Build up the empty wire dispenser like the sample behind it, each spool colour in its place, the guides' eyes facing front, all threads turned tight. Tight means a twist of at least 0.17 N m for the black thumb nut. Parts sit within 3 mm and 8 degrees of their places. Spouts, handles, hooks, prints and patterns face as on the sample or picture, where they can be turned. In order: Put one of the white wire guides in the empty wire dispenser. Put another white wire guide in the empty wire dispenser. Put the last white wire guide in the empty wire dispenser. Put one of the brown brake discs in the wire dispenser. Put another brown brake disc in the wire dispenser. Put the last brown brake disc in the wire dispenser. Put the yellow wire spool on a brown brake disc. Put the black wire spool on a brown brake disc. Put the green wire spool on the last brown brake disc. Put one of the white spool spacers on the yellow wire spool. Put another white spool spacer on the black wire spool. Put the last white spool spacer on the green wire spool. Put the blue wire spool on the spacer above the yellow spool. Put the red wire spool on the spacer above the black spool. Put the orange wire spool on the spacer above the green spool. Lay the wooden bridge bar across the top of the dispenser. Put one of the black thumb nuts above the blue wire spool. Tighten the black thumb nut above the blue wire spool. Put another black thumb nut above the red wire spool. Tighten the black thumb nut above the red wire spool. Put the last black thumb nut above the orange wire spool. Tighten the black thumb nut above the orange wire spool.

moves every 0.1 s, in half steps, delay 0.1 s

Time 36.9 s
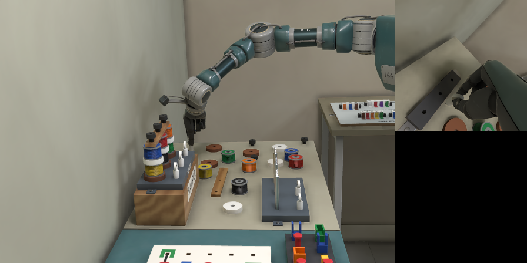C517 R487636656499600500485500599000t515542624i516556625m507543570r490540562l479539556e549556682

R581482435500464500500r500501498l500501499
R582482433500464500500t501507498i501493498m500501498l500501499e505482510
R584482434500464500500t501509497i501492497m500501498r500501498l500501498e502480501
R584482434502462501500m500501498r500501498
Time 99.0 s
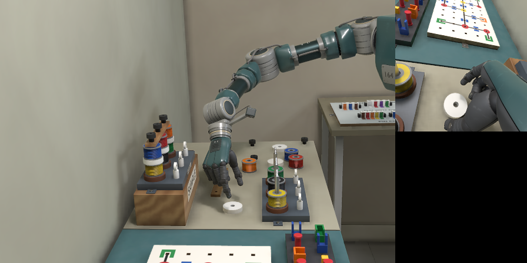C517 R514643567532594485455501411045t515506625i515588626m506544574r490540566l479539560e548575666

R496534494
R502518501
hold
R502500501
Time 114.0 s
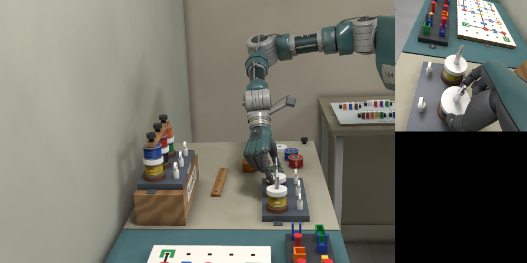C517 R543637575532594485455501411030t516514625i515575626m507545563r489543556l478542551e550566682

R504500500t500498500i500502500
R504496500t500498500i500502500
R504480501t500495500i500507500m500500502r500499501l500499501
R504462501t499492500i500511500m500499506r500499504l500500503
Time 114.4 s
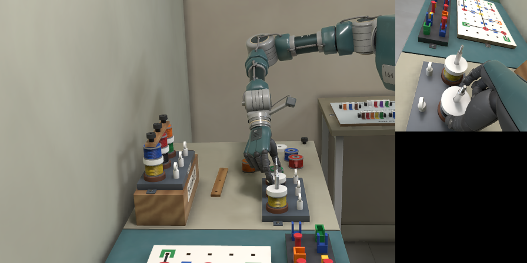C517 R544637575532594485455501411034t516512625i515577626m507545563r489543556l478542551e550566682

R505444508t499495500l500499504
R506430517m500500506r500499507l501498506e507466531
R510424540m500500506l501499503e516464547
R515428562r500499505e527466568
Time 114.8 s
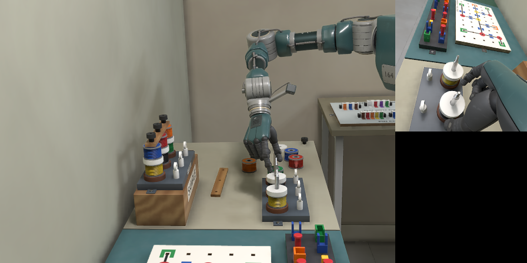C517 R544626577531594485455500411045t515505625i515587626m507544569r490541561l478541555e551561686

R519448585r500500502l500500502e541476587
R521472600m500500501
R522494608r500500501
R523512608
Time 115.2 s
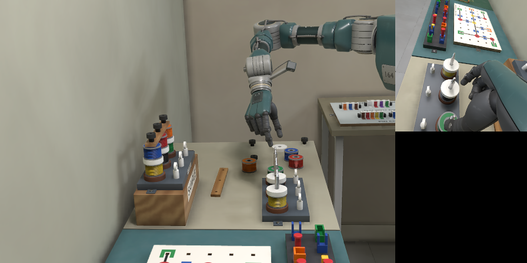C517 R547615595531594484455500411045t515505625i515588626m506544574r490541565l478540558e559556703

R521524605l501499501
R522530603
R523536601
R521538600
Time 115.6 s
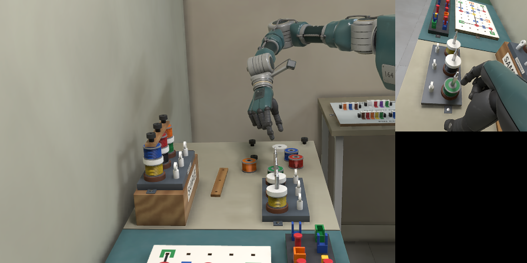C517 R551619618531594484455500411045t515505625i515588626m506544574r490540566l478539560e576558722

R519542600
R519542600
R520544602
R520544602
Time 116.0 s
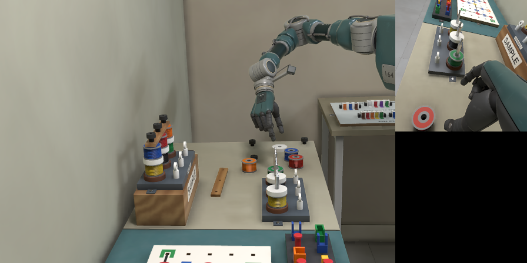C517 R555627639531594484455500411045t515505625i515588626m506544574r490540566l479539560e593557733

R521542600501500503500e569494527
R520542598e565498521
R521542596e554498517
R518540593e542500512
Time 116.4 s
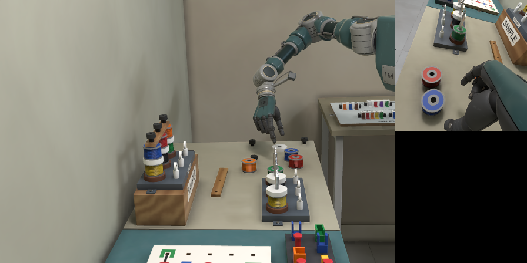C517 R559637661530594484454500411045t515505625i515588626m506544574r490540566l479539560e608555739

R516536579
R512532563
R508530535
R503526514
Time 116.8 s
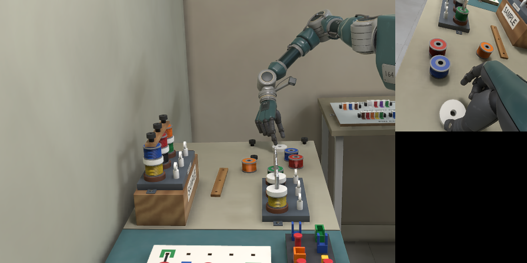C517 R562645679530594484454500411045t515505625i515588626m506544574r490540566l479539560e616555741

R502516501
hold
hold
hold
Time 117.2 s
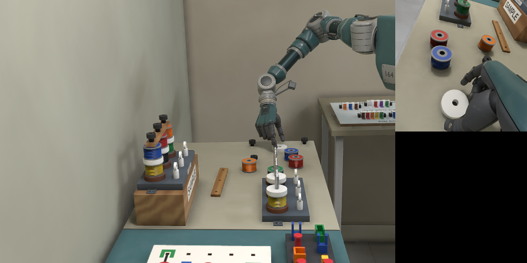C517 R563649681530594484454500411045t515505625i515588626m506544574r490540566l479539560e615556740

hold
hold
R499500497
hold
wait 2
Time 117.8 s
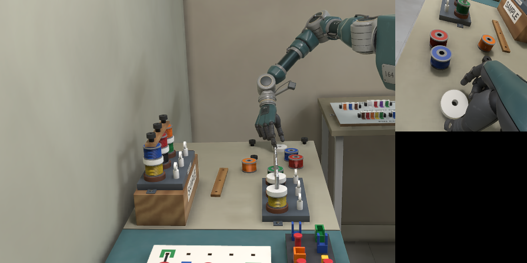C517 R562649681530594485454500411045t515505625i515588626m506544574r490540566l479539560e614556740

R503506497i500498500
R503514499t500502500i500496500
R501518498
R501514498i500496500
Rt500502500i500496500
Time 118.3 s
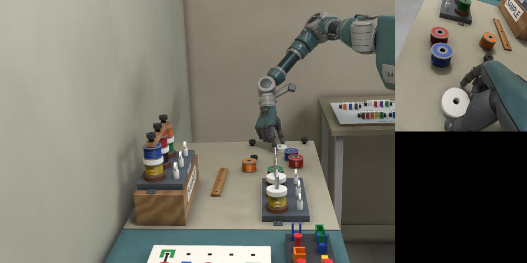C517 R562651681530594484454500411042t515506625i515584626m506544574r490540566l479539560e612556740

Ri500496500
Rt500502500i500496500
Rt500502500i500495500
R501500498t500503500i500495500
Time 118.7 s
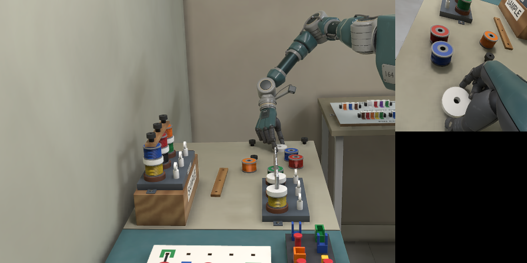C517 R563652680530594485454500411038t515508625i515580626m506544574r490540566l479539560e612556740

Ri500495500
Rt500503500i500494500
Rt500503500i500494500
Rt500499500i500499500
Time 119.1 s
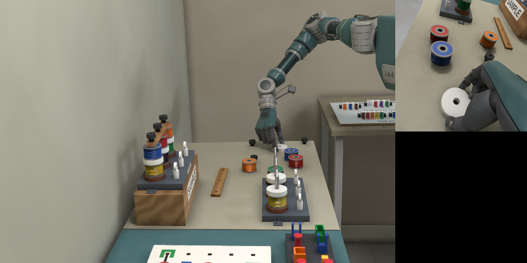C517 R562652680530594485454500411033t515510625i515574626m507544574r490540566l479539560e612556740

Rt500504500i500495499r500500499l500500499
Rt500510499i501491498m500500497r500500497l500500497
Rt500514498i501487497l501500497
Rm500500497r500500497l501501497
Rt501515498i502486497m500500497r500500497l501501498
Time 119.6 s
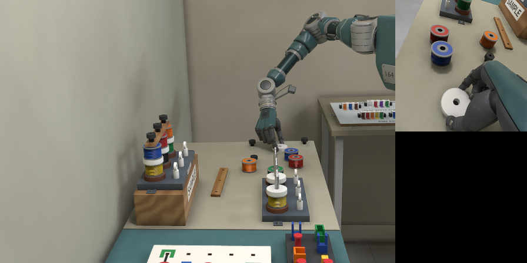C517 R562652680530594485454500411031t515512624i515572625m507544571r490540564l479539557e612556740

R501494496i502486497m500500497l501501498
R501480492m500500497r500500497l500500498
R498468482t501514499m500500497l500500498
R495462464m500500497r500501497l500500498
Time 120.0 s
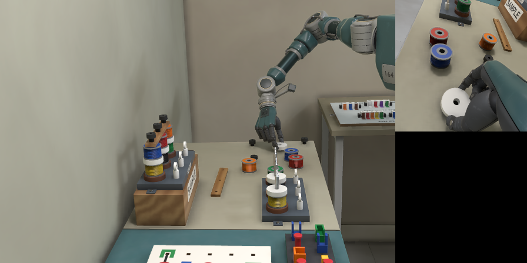C517 R562650680530594485454500411030t515512624i515572625m507544568r490540561l479540554e613556740

R492460443
R487456424m500500497r500501497l500501498
R485454412
R483454405
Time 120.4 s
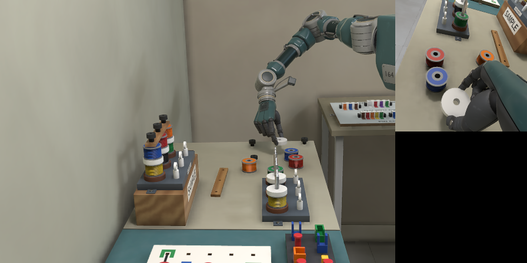C517 R560641667530594485455500411031t515512624i515572625m507544564r490541557l478541552e610555739

R484456404m500501499r500501499l500501499
R484456404
R484456404
R485456402497500501500
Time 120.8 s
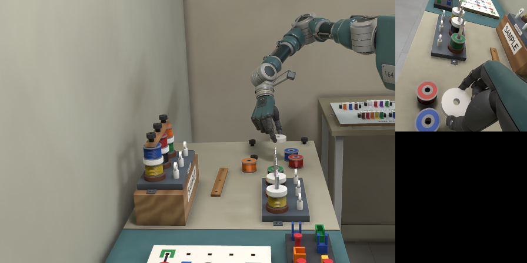C517 R556632647530594485455500411031t515512624i515572625m507545563r490542556l478542551e599556736

R485456402
R484456404
R486458404
R486458404e427496446
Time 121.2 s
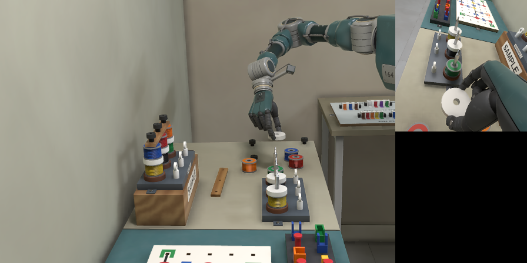C517 R552623626530594484455499411031t515512624i515572625m507545563r490542556l478542551e584558728

R486460404e427486439
R485464406e433488435
R486476415
R490492427
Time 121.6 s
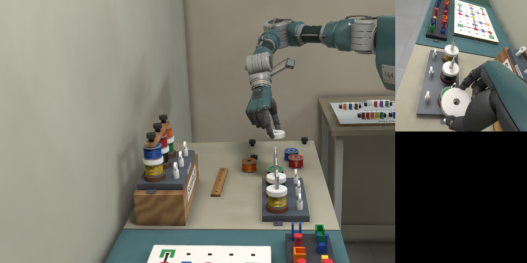C517 R548615606530594484455500411031t515512624i515572625m507545563r490542556l478542551e568557715

R493508446
R499520470
R502522488
hold
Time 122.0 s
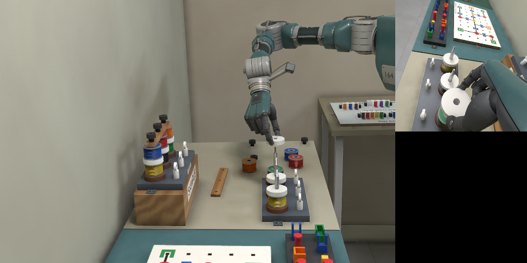C517 R546618596531594484455500411031t515512624i515572625m507545563r490542556l478542551e560557705

hold
hold
R501502496
R498504493
R500508496
